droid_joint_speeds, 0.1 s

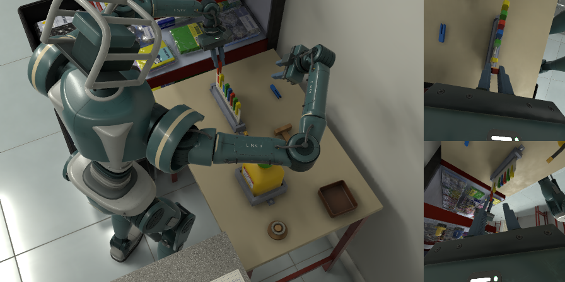R joints 87 63 -79 87 -58 78 92, 504 -267 349, 8 62 -78, -93 -24 -29, 36. L joints 82 6 -97 50 -65 74 -82, 537 -23 184, -22 -37 -90, -86 50 0, 15. Torso joints 460. Base. Camera -467 -661 1596, 43 29 -86, 57 -82 1

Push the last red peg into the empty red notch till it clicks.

[0.00, 0.00, 0.00, 0.00, 0.00, 0.00, 0.00, 0.68, -0.10, -0.02, -0.02, -0.07, -0.03, -0.07, -0.07, 1.00, 0.000, 0.000, 0.000, 0.00]
